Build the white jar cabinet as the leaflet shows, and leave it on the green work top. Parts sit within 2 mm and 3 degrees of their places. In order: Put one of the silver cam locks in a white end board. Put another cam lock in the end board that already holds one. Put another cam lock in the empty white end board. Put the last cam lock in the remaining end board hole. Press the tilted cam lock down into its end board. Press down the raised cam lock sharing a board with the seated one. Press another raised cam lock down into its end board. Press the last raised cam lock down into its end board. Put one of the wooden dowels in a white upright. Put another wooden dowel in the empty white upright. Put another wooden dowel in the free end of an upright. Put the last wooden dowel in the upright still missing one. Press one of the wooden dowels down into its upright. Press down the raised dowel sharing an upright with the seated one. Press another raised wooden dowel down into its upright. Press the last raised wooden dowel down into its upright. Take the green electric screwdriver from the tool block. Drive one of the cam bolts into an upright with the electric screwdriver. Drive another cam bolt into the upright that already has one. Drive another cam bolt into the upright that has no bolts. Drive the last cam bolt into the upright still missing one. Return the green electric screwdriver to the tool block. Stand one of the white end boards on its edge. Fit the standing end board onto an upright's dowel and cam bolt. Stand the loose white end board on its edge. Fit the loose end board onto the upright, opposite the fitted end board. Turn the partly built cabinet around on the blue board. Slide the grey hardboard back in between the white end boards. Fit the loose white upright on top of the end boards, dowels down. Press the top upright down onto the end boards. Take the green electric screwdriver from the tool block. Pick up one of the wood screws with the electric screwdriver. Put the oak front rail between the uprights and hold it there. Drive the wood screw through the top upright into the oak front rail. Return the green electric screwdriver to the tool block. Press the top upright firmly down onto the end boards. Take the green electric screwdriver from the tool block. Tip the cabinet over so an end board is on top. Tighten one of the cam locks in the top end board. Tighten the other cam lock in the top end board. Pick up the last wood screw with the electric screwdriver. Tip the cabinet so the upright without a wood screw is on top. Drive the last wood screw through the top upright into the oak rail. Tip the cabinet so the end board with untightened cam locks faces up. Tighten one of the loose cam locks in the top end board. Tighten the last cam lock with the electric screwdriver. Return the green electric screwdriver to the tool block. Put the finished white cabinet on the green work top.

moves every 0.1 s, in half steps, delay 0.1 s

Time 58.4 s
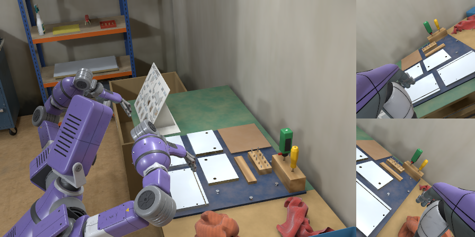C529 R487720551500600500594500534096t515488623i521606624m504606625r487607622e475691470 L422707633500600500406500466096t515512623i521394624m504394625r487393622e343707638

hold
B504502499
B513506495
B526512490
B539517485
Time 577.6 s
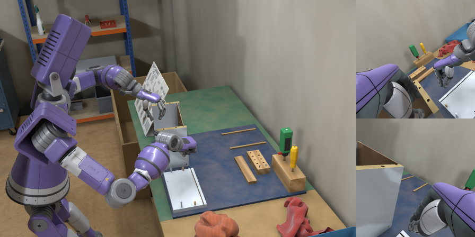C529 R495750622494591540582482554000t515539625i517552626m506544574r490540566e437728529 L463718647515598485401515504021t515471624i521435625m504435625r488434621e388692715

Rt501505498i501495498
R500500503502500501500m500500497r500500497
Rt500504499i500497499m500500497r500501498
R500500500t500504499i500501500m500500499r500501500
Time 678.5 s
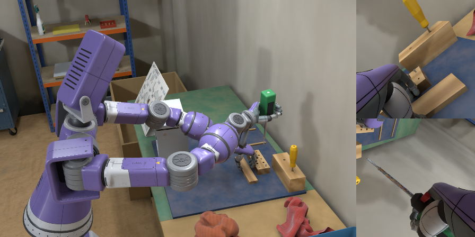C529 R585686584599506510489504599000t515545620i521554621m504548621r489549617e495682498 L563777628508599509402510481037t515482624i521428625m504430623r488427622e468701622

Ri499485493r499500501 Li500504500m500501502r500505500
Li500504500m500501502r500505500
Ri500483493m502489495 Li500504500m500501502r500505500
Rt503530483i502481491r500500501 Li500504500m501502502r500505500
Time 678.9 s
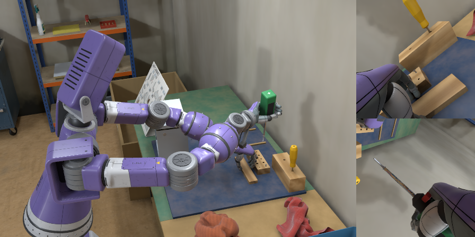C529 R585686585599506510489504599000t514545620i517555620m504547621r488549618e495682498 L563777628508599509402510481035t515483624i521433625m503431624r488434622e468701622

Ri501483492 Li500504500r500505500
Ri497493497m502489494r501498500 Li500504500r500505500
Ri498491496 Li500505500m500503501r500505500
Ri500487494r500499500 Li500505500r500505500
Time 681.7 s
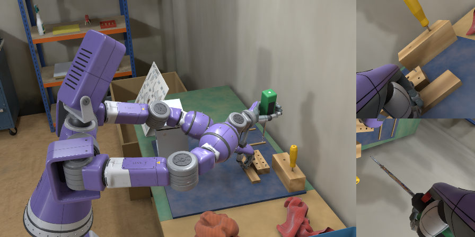C529 R585686585599506511489504599000t515545620i522552620m505548622r489546616e495682497 L563777628506600508402507480000t512464622i522454624m504446625r488449622e468701622

Lt507461477i498519489m501512494
Lt506472484i501515492m501508496
Rt504529483r500497498 L489526504t507482491i503510495m500504498
L486520501t505493496i503503499m501503499
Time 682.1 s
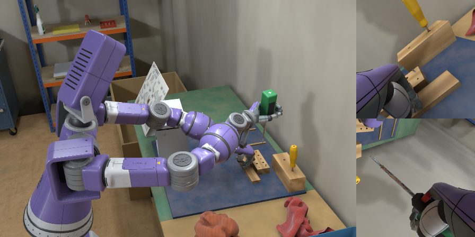C529 R586686585599506510489504599000t515545620i522552620m505548622r489546616e495682497 L563778628506600507402507481000t509454618i519458622m504447624r488449622e468702622

L482514500t504501500i505498502m500501500
L474514500t504508502i505493503m500498501
L471516494t502510503i503492503
L468516492
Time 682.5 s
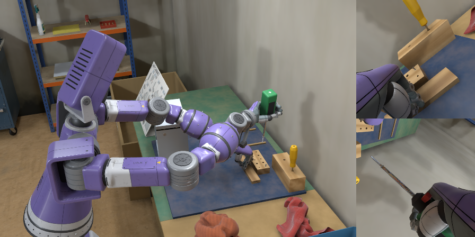C529 R586686585599506511489504599000t515545620i522553620m505548622r488545615e496682497 L560777628505600508402506481000t511458619i522456624m504446624r488449622e467699626

L468514492
L474508494t503482493i499507497m500504499
L480496496t504474489i497514493m500506497
L488482498t503489496i498501498m500497499r499491501
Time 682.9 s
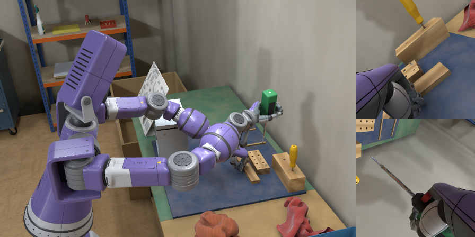C529 R586686585599506511489504599000t515545620i522553620m505548622r488545615e495682497 L555779626504600508402506481000t512461620i524453625m504446624r488449622e465695632

L497476500t502518504i502479504m499483502r499481501
L509478502502498501500t503533505i503461505m500473502r500471500
L517482504502496501500t502534505i503469504m501477502r501478499
L522486502502496501500t501521502i500479500m501486500r501487499
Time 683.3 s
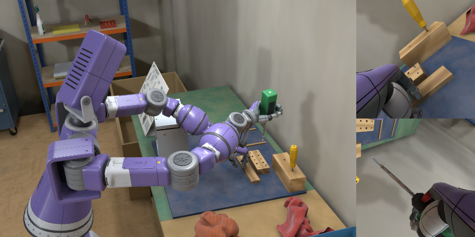C529 R586685585599506511489504599000t515545620i522553620m505548622r488545615e495682497 L555774627504600509402506480031t513475623i522430628m503427626r487426623e465692634

L519490503i500493498
L509494502502498501500
Lt501500500i499499499
hold
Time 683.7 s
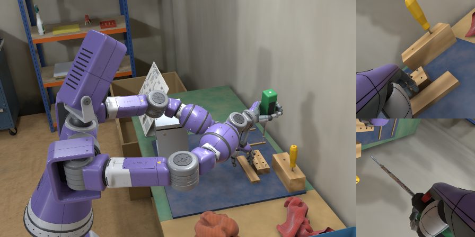C529 R586686585599506510489504599000t515545620i522553620m505548622r488545615e495682497 L558771627503599510403505478056t513489623i522418626m504419625r488419622e466693630

L500502500
Lt501499501i499501499
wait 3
Rt505530483i499490496r501498499
L498504499
hold
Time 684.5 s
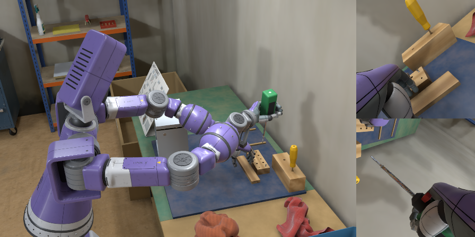C529 R586686585599506511489504599000t516545620i522553620m505548622r488545615e495682497 L559772627503599510403505478054t515488624i521419625m504419625r488419622e466693630

hold
hold
R500482500
R500464500
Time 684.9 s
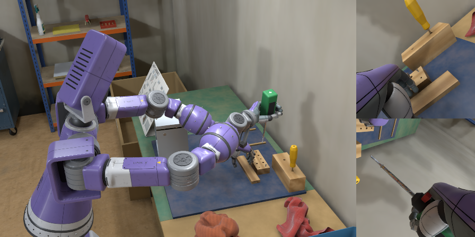C529 R586686585599506511489504599000t516545620i523553621m505548622r489545615e495682497 L558772627503599510403505478054t515488624i521419625m504419625r488419622e466693630

R498454499
R497462500
R500476500
L500500500
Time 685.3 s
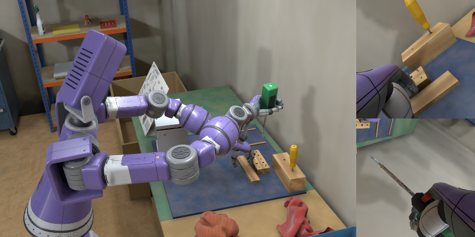C529 R586678585599506510489504599000t516545620i523553621m505548622r489545615e495676498 L558772627503599510403505478054t515488624i521419625m504419625r488419622e466693630

hold
hold
R497498500 B501500500
B508497500
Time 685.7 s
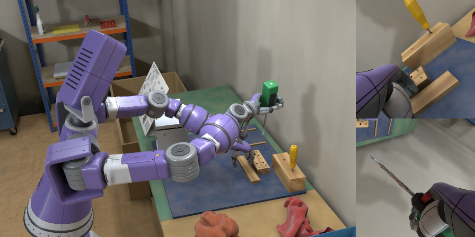C529 R586677585599506511489504599000t516545620i523553621m505548622r489545615e495674498 L558772627503599510403505478054t515488624i521419625m504419625r488419622e466693630

B517493500
B522491500
B518493500
hold
